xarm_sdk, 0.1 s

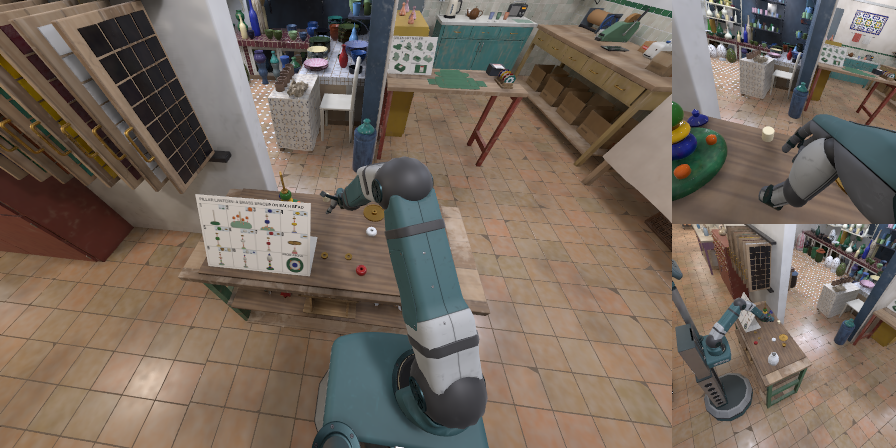R 666 281 139, 7 48 -88, 98 -20 -4, 38, tips 15 10 125, 15 84 125, 6 44 75. Base. Head 7 52. Camera 15 182 847, 61 7 -79, 12 -99 0
arm.set_servo_cartesian([666.0, 280.8, 139.4, -177.7, -28.7, 77.2])
arm.set_gripper_position(338)
arm.move_thumb(15.4, 10.5, 124.5)
arm.move_index(14.9, 83.6, 125.4)
arm.move_middle(6.4, 43.6, 74.5)
base.move(0.0, 0.0, 0.0)
head.move(6.8, 51.7)

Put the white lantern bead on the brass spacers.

arm.set_servo_cartesian([653.4, 228.4, 122.9, -178.2, -28.8, 73.7])
arm.set_gripper_position(341)
arm.move_thumb(15.4, 9.9, 124.5)
arm.move_index(14.7, 84.0, 125.4)
arm.move_middle(6.4, 43.8, 73.8)
